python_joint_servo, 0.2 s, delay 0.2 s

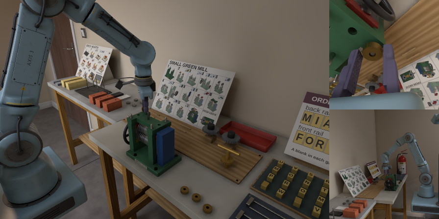R joints 7 17 -4 113 -13 59 2, 478 -76 1035, 0 2 -100, 52 86 2, 32. Torso joints 517. Base. Camera 0 -670 1369, 64 64 -42, 71 -71 -1
arm.servo_j([0.125, 0.292, -0.077, 1.980, -0.221, 1.022, 0.038])
arm.gripper.move(0.032)
torso.move(0.517)
base.move(0.000, 0.000, 0.000)

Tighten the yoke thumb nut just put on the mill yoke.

arm.servo_j([0.262, 0.266, 0.084, 2.021, -0.271, 1.005, -0.752])
